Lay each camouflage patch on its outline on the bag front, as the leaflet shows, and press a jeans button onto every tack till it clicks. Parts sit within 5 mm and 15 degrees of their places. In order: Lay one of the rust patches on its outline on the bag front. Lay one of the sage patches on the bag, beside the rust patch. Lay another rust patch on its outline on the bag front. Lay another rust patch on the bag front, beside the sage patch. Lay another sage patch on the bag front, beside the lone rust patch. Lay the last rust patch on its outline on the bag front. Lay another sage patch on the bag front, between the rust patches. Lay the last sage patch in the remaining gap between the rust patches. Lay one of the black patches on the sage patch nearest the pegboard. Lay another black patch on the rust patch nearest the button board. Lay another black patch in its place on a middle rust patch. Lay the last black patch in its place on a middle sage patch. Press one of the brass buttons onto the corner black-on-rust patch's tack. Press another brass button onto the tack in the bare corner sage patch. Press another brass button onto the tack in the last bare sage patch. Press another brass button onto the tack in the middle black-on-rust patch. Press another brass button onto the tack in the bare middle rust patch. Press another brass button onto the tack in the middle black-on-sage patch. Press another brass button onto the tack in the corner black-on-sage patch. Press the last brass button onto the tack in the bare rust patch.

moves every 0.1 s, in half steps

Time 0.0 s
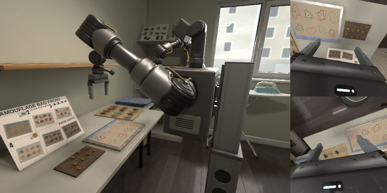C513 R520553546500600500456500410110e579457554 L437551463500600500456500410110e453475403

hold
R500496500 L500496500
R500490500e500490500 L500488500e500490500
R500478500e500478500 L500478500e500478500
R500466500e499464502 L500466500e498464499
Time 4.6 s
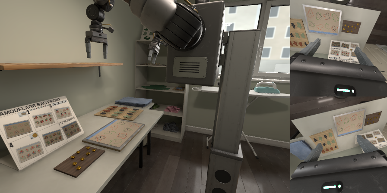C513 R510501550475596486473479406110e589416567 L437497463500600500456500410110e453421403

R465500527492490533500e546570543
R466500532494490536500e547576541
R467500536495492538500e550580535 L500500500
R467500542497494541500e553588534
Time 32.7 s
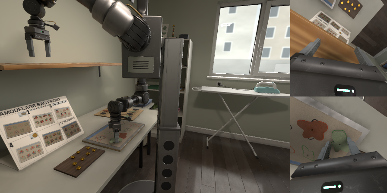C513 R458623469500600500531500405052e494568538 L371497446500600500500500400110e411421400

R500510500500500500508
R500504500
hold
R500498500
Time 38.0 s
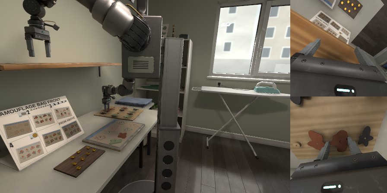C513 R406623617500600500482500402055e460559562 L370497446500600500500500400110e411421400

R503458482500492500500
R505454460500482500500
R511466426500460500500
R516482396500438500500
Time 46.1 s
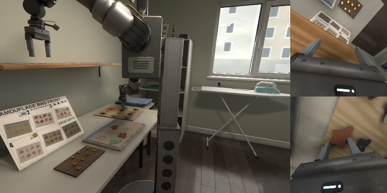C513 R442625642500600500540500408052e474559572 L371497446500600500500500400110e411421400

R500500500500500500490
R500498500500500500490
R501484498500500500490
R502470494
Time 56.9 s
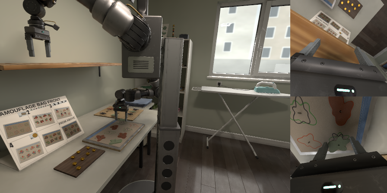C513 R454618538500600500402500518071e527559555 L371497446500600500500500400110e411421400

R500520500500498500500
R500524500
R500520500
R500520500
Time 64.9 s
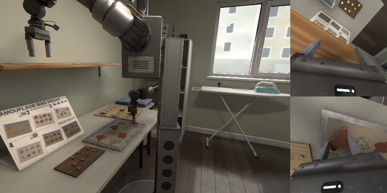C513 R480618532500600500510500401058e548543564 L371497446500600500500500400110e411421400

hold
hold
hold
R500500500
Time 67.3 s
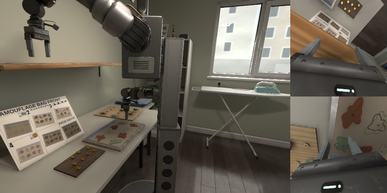C513 R462615546500600499507499400058e539554526 L371497445500600500500500400110e411421400

R412502595502508499500e388556511
R417502592502506499500e392548529
R421500592502506501500e395540538
R423498592502506501500
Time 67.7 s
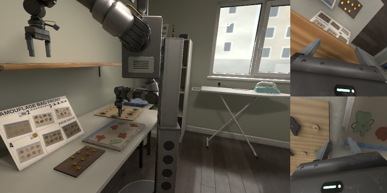C513 R446616564500600500503500400058e518564529 L371497446500600500500500400110e411421400

R424500597502506501500
R430504596500506500500
R438506590
R450506577
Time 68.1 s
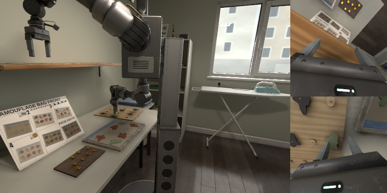C513 R433617582500600499499499400058e498568537 L370497447500600500500500400110e411421400

R466506553
R478504533
R490502514
hold
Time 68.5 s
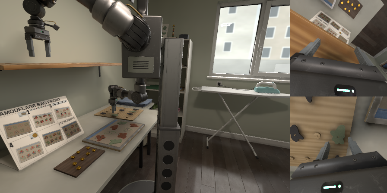C513 R429618588500600500499500400058e490568542 L371497446500600500500500400110e411421400

R501500502
hold
hold
hold
R502516499
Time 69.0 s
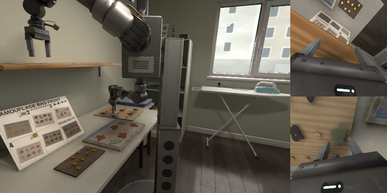C513 R429618588500600500499500400058e490568542 L371497446500600500500500400110e411421400

R502532499
R502538501
R500530500
R500520500
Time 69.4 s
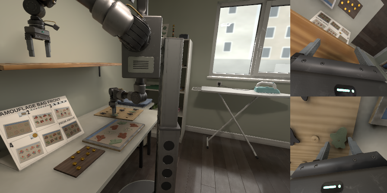C513 R429624588500600500499500400058e489568540 L371497446500600500500500400110e411421400

R500510500502500501460
R500502500502500501460
R500500500500500500460
R500500500500500500460
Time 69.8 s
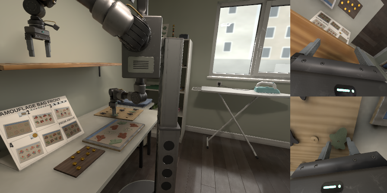C513 R429625588500600500499500400049e489568540 L371497446500600500500500400110e411421400

R500500500500500500490
R500500500500500500490
R500496500500500500490
R501484498
R501470496500498500500
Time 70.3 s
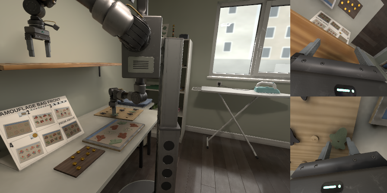C513 R429623588500600500499500400049e490568540 L371497446500600500500500400110e411421400

R499458483500488500500
R494456465500474500500
R488468442500450500500
R486484427498430499500
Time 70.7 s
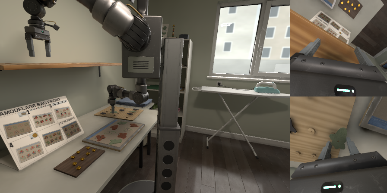C513 R428616581500600501522501403049e493568540 L371497446500600500500500400110e411421400

R486494411498416499500
R490498405500412500500
R497500403500414500500
R504500401498412499500
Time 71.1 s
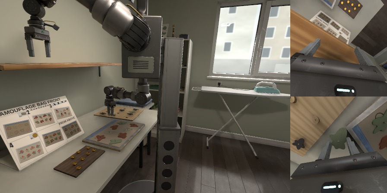C513 R427616562500600501572500431049e498568535 L371497446500600500500500400110e411421400

R510500401498412499500
R517500405498414499500
R527500406498414501500
R535500408498414501500
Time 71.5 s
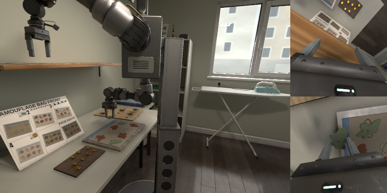C513 R431616544500600500599500483049e505567530 L370497446500600500500500400110e411421400

R544500415500414500500
R551500419500414500500
R560502424498412499500e561484505
R567500428498412499500e562482510
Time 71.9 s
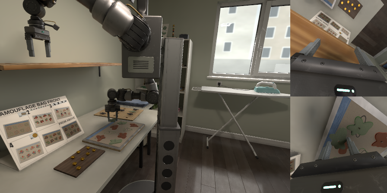C513 R441616528500600500591500541049e516564530 L371497446500600500500500400110e411421400

R573500436498412499500
R577500441500414500500
R582502447500418500500
R584506454500426500500
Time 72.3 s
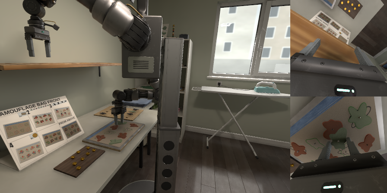C513 R456616517499600501555499584049e528561537 L371497446500600500500500400110e411421400

R583508458499450498500
R580512463499478498500
R562510472
R542508483
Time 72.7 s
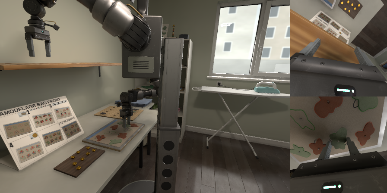C513 R470617510500600501540500592049e531558552 L371497446500600500500500400110e411421400

R521504494
hold
hold
hold
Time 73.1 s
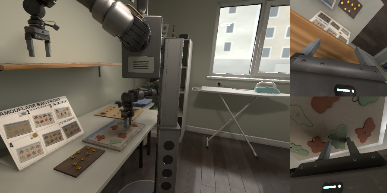C513 R472618510500600500541500591049e531557554 L371497446500600500500500400110e411421400

hold
R500510500
R500520500
R499524502500498500500
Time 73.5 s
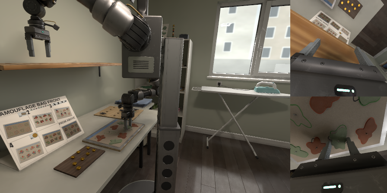C513 R472620510500600501541500591049e528558557 L371497446500600500500500400110e411421400

R499522502
R500520500
R500518500500500500510
R500512500500500500508
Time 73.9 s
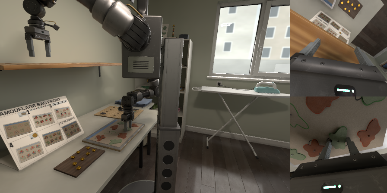C513 R471624510500600501540499592049e524558561 L371497446500600500500500400110e411421400

R500506500
hold
R500498500
R500486500
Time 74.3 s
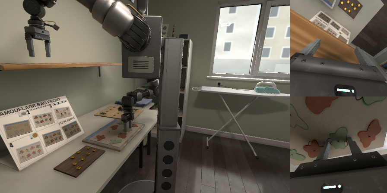C513 R471624510500600500540500592057e523558562 L371497446500600500500500400110e411421400

R498470499500502500494
R484460504500510500500
R465458513500522500500
R437472523500546500500
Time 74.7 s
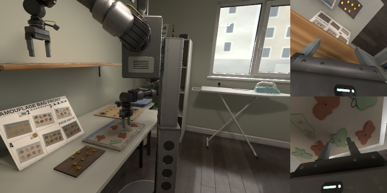C513 R467617512500600500549500587051e532557550 L371497446500600500500500400110e411421400

R415486536500568500500
R397496547502580501500
R394498557502584501500
R396498565501586502500
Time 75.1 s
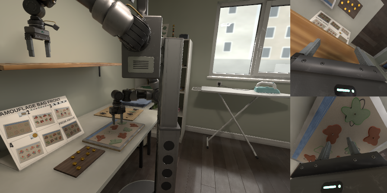C513 R448616521501600499586500551051e526561534 L370497446500600500500500400110e411421400

R403498574502586501500
R415498584502586501500
R427500593502586501500
R445500605501586502500
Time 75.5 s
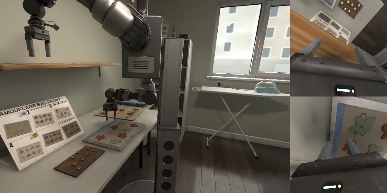C513 R433616537501600499600499496051e511565529 L371497446500600500500500400110e411421400

R463498612502586501500
R487498617502586501500
R503498618502586501500
R522498617502586501500
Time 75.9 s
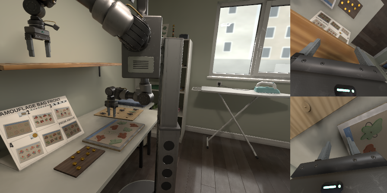C513 R431616559500600499582499443051e503567529 L371497446500600500500500400110e411421400

R535498614502586501500
R547500611502586501500
R554500609502586501500
R563500606502586499500
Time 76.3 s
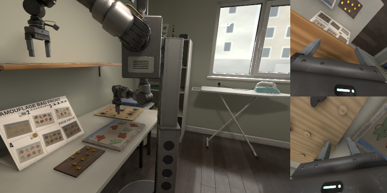C513 R441616580500600499538499408051e501567530 L371497446500600500500500400110e411421400

R567498601502584499500
R571498598502586499500
R575500595502584501500
R578500591502580501500
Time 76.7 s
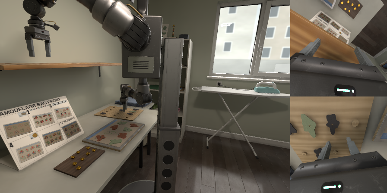C513 R455616598499600500483499401051e499568534 L371497446500600500500500400110e411421400

R577502587501570498500
R571504577501546498500
R562508566
R544506548
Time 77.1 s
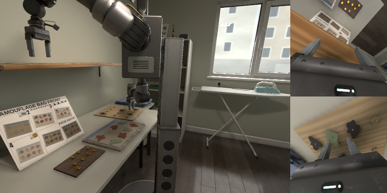C513 R468617612500600499458499409051e496568540 L371497446500600500500500400110e411421400

R528504531
R514500515
hold
R500500500
hold
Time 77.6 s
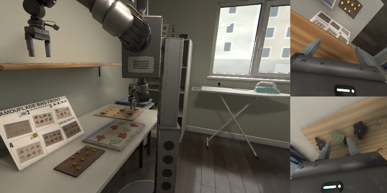C513 R471618615500600500458500409051e495568542 L371497446500600500500500400110e411421400

hold
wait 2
R500516500
R500532500500502500500
R500538500
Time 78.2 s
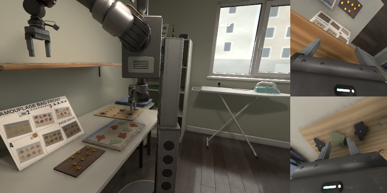C513 R471620615500600500458500409051e494568542 L371497446500600500500500400110e411421400

R502530501
R502520501
R500510500502500501460
R500502500502500501460
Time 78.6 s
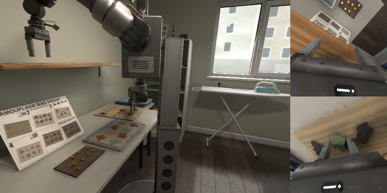C513 R471625615500600500457500410050e492568541 L371497446500600500500500400110e411421400

R500500500500500500460
R500500500500500500490
R500498500500500500490
R500484500500500500490
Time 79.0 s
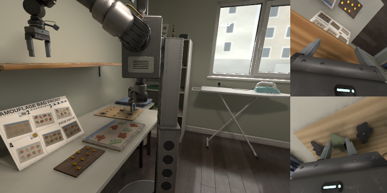C513 R471625615500600500457500410042e492568541 L371497446500600500500500400110e411421400

R499470498500498500500
R486456490500490500500
R469454478500476500500
R444466463500454500500
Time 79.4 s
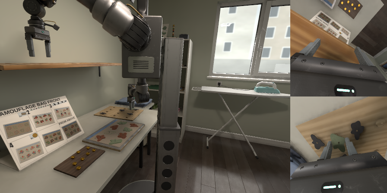C513 R467617612500600501467501406042e495568541 L371497446500600500500500400110e411421400

R421484448500432500500
R408496438498418499500
R404500430498414499500
R402500428499416502500
